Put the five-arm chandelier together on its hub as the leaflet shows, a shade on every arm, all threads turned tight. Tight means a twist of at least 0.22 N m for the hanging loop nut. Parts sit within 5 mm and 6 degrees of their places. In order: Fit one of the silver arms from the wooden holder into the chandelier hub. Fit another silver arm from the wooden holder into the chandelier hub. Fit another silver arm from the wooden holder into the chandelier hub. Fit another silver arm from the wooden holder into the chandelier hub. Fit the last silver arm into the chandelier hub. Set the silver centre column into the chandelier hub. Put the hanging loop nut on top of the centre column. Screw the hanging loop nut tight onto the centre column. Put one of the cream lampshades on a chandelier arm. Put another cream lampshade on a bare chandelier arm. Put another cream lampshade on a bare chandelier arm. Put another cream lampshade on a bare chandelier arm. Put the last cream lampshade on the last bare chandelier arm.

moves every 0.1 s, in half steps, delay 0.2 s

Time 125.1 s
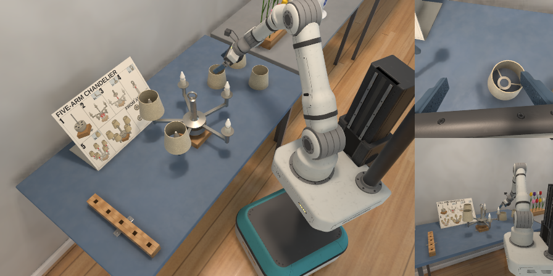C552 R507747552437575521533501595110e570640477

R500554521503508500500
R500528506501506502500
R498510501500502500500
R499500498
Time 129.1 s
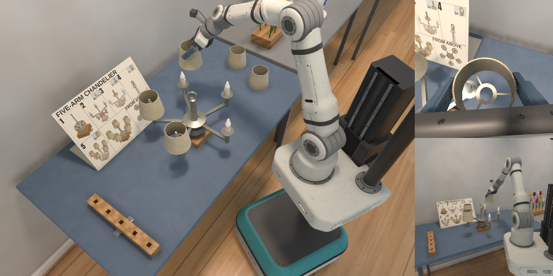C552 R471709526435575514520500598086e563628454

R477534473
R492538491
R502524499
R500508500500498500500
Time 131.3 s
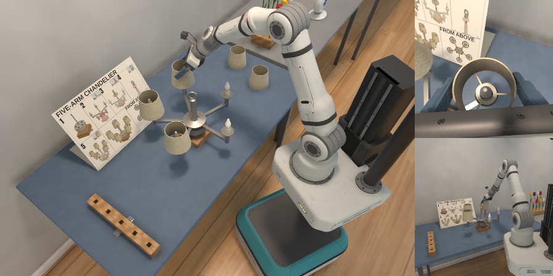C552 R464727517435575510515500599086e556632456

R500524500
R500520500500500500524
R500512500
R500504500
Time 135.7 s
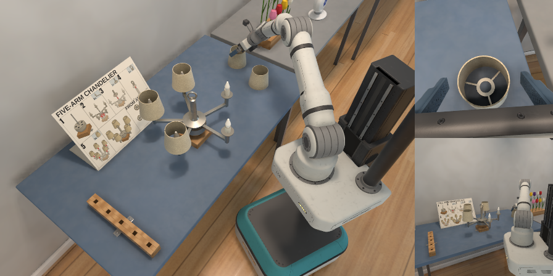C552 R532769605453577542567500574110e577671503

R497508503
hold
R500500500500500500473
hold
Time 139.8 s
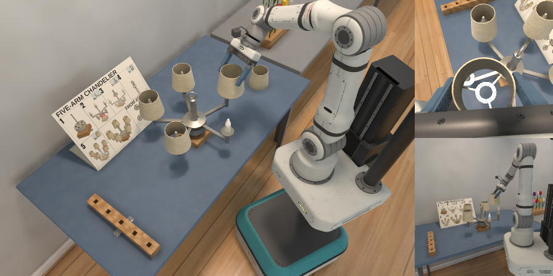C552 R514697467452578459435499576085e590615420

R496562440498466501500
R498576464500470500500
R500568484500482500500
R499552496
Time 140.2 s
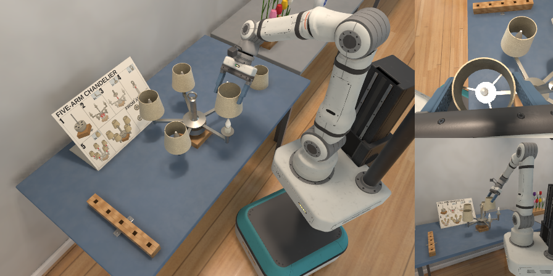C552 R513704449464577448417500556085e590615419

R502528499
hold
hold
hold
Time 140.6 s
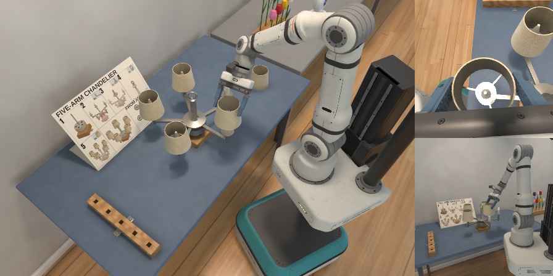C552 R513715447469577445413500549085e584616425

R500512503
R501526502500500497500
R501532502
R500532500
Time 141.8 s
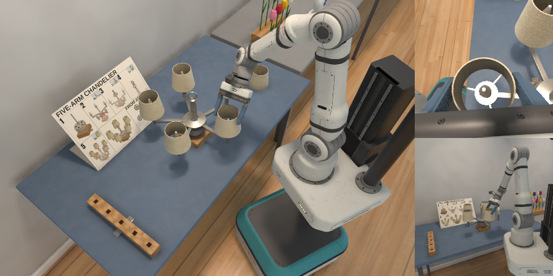C552 R513728447470578445413501549085e578618431

R500510500
R500520500
R500524500
R500522500500500500525
hold
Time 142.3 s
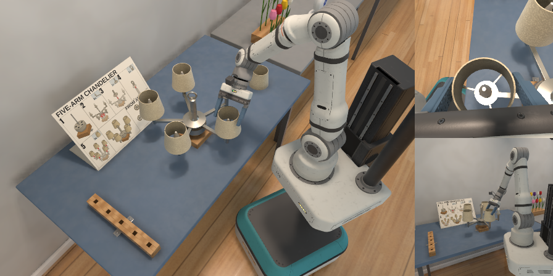C552 R513730447470578445413501549085e577618432

R500504500
hold
hold
hold
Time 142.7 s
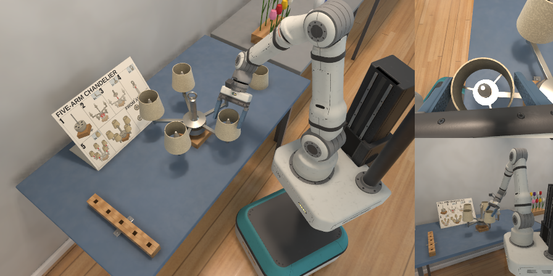C552 R513733447469578445413500549096e575619434

R500496500
R500476503500508500500
R502456509500518500500
R507448520501528502500
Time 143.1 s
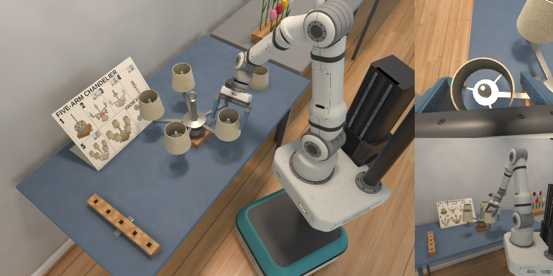C552 R513732447470578445413501549110e575619434

R510454536500534500500
R517474554500536500500
R525496569500536500500
R533516582500536500500
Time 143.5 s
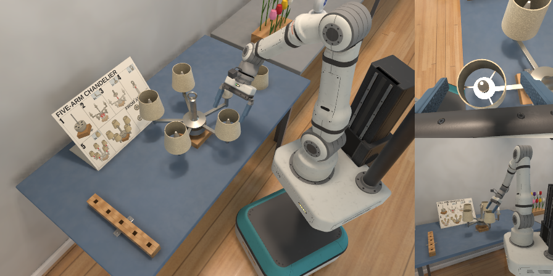C552 R515723452459578452424500565110e584616426

R536526591500536500500
R537530592502536499500
R537530592502536499500
R538530594502536499500
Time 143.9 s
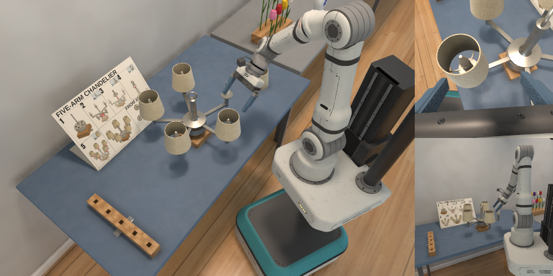C552 R521725469448577465445500583110e585617430

R540532595502536499500
R540532595502536499500
R538530594500536500500
R538530594502536499500
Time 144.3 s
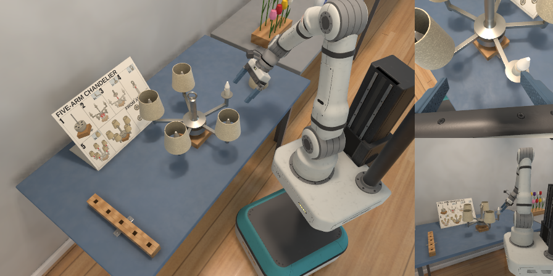C552 R529731490440578480469501595110e585619440

R540530595502536499500
R540530595502536499500
R541530597502536499500
R541530594502536499500
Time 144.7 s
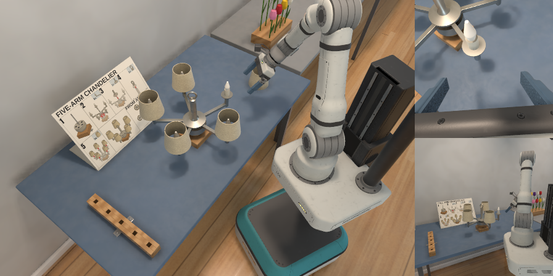C552 R538738510437578497496501600110e587622452

R541530594502536499500
R541530594502538499500
R541530594502536499500
R543532593500536500500
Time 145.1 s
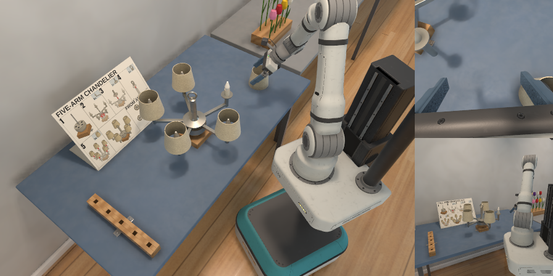C552 R547744531439578514523501597110e589628463

R541534591500536500500
R536538579502536499500
R529544565502534499500
R521544543502528499500
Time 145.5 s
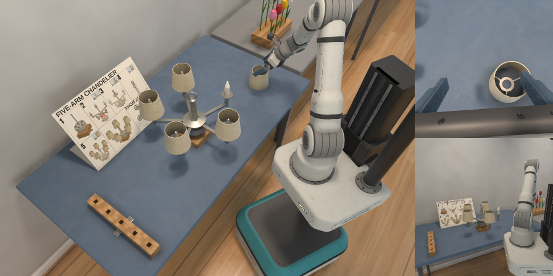C552 R556751552445578529549501587110e591635474

R510540523502520499500
R504524507502512499500
hold
hold
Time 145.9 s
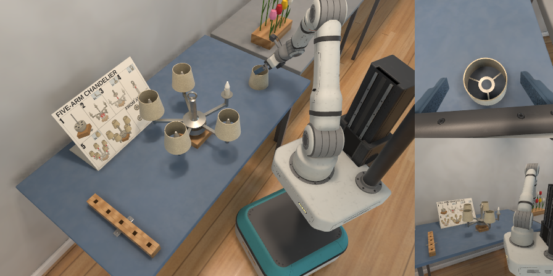C552 R561761562453579541566500575110e591641482

hold
R488524508
R480548514501500502500
R479556515
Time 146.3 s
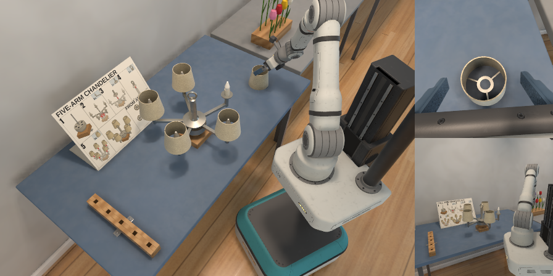C552 R561762562454578542567500574110e591641482

R484546512
R491526508
hold
hold
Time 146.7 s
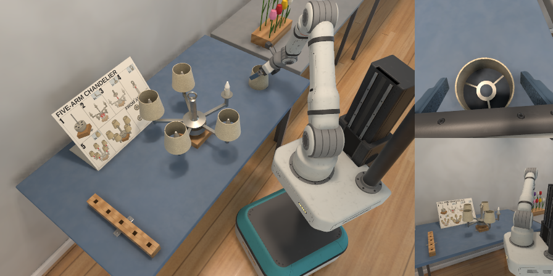C552 R557772565454578542567500574110e589649489

R499498498500498500473
hold
R500500500
hold
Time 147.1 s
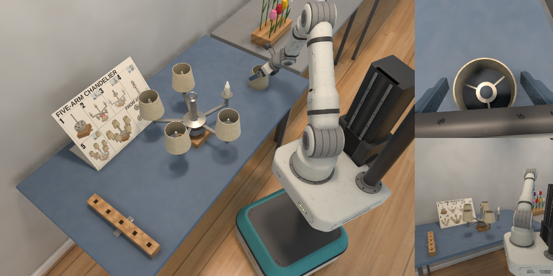C552 R556773565454578542567500574110e588650490

hold
R500500500498500501495
R500496500
R500474500500498500500
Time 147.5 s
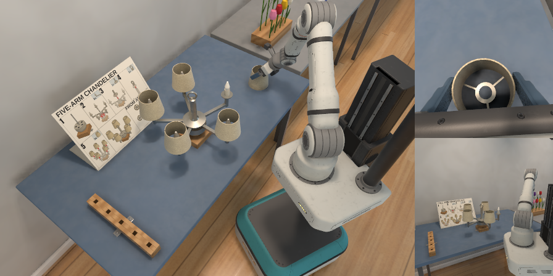C552 R556773565453578542567500575086e589650490

R499446498500494500500
R500418497500490500500
R499400496500484500500
R491392487500482500500
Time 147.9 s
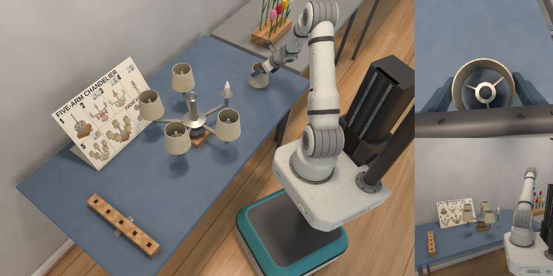C552 R556768565452578541565500576085e589646487

R482396476500480500500
R468408456500480500500
R456420440500480500500
R446434425500480500500
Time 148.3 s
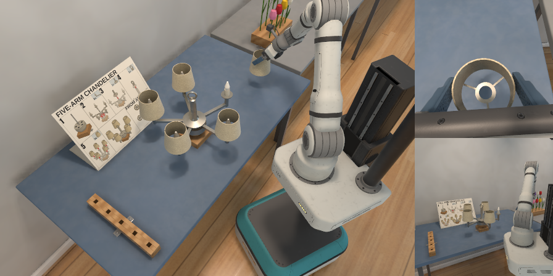C552 R554745562448578534555500584085e590635475

R442446418500480500500
R442450418500480500500
R441450419498482501500
R440450417498482501500
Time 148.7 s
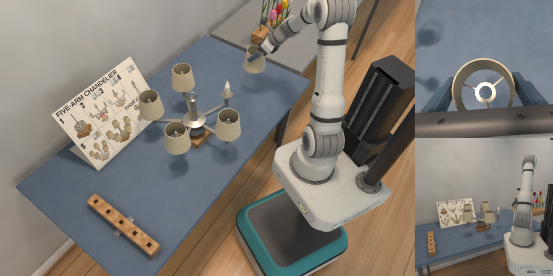C552 R544730547443578527542499591085e588626460

R441450416500482500500
R441450416500482500500
R441450416498480501500
R442452418498480501500
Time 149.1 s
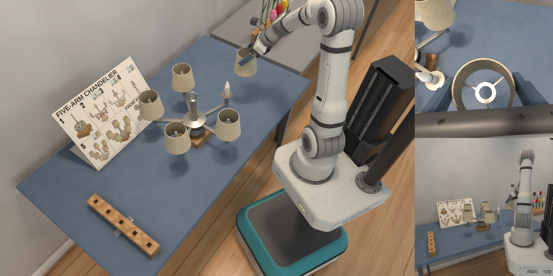C552 R531719528440578519529499596085e586620444

R442456418500480500500
R446480422500480500500
R454508434498478501500
R473530462498484501500
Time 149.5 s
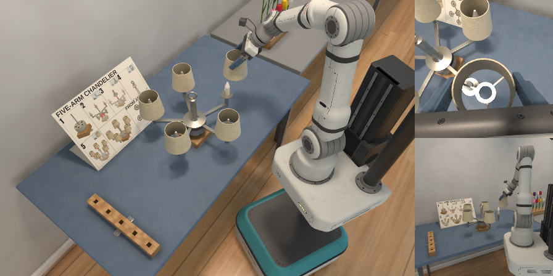C552 R519709510438578510515499599085e587616430

R491540489
R500528500
hold
hold
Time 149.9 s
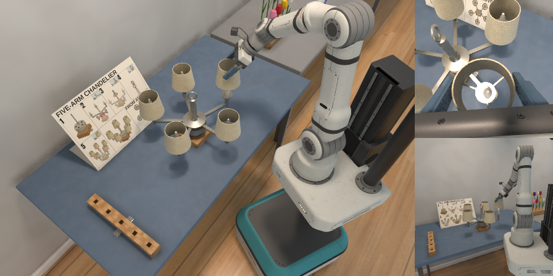C552 R512714500437578503504500600085e585617430

hold
hold
hold
R498512504
R497524508
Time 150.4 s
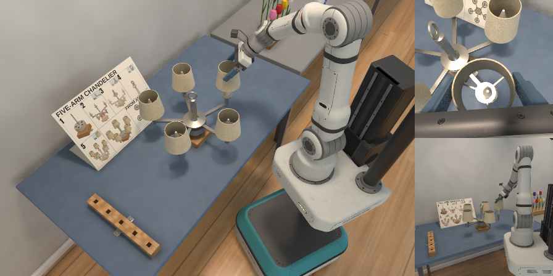C552 R513715500437578503504500600085e585617431

R497532508
R498532501
R500530500
R500528500
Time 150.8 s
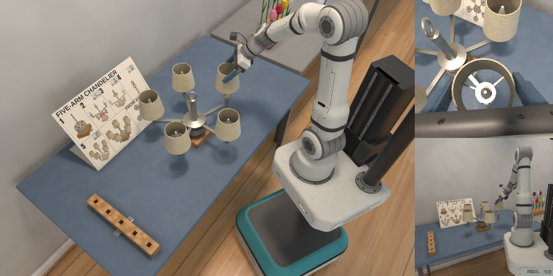C552 R512720502437578503504500600085e583618435

R500524500
R502518499
R500510500
hold
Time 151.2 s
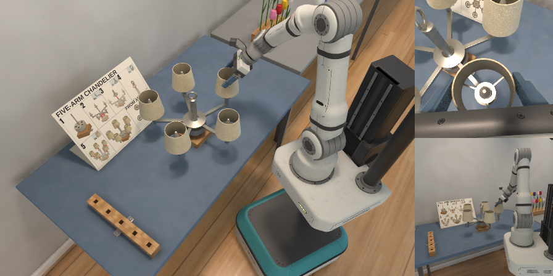C552 R512726502437578503504500600085e581619438

hold
hold
R502510499
R502520499
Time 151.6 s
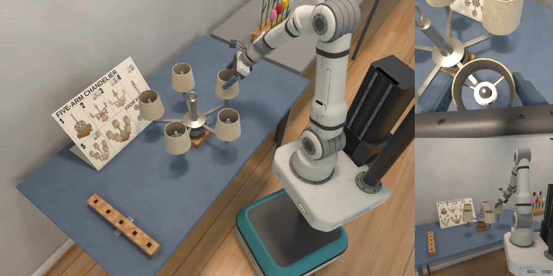C552 R512727502437578503505500600085e581619439

R500524500
R500522500500500500524
R500512500
hold
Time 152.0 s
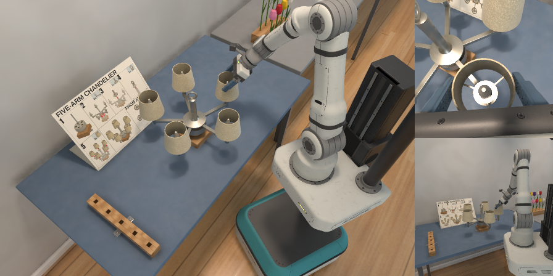C552 R512731502437578503504500600085e580620441

R500500500
hold
hold
R500496500
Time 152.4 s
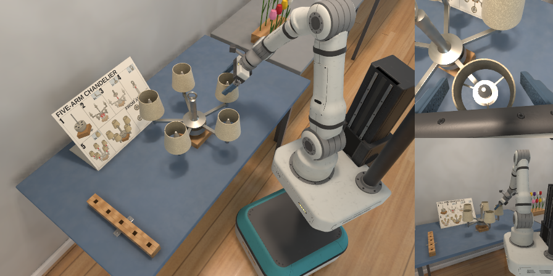C552 R512732502437578503504500600109e579620443

R502478499
R506454500
R516434500
R524424498
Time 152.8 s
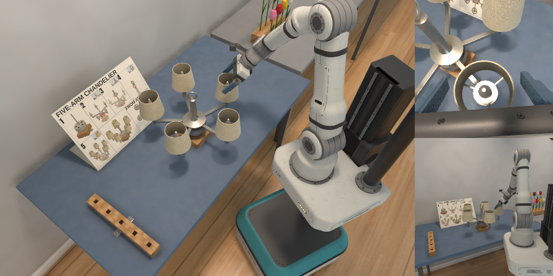C552 R512729502437578503504500600109e580620441

R534420497
R543422498
R547428496
R547434496
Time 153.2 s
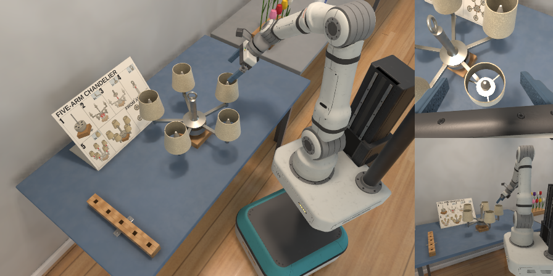C552 R518713501437578503505500600109e586617430

R540450497
R528466499
R514482501
hold
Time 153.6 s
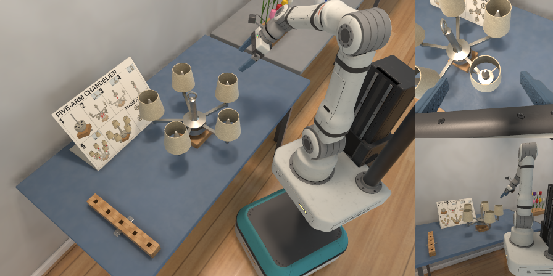C552 R528700501437578503504500600109e592615420

hold
hold
hold
hold
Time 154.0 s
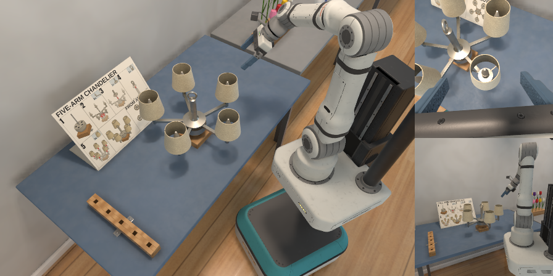C552 R529698501437578503504500600109e592615418

hold
hold
hold
hold
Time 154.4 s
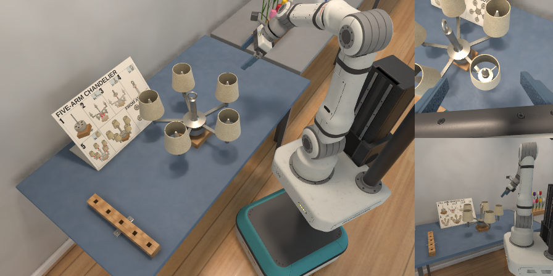C552 R529698501437578503504500600109e592615418

hold
hold
hold
hold
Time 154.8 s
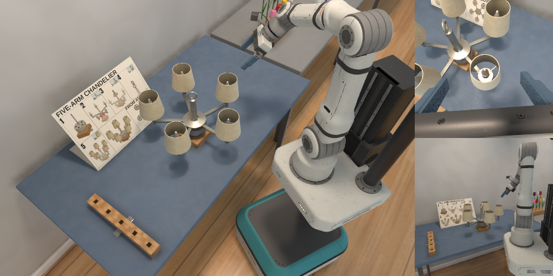C552 R529698501437578503504500600109e592615418

done
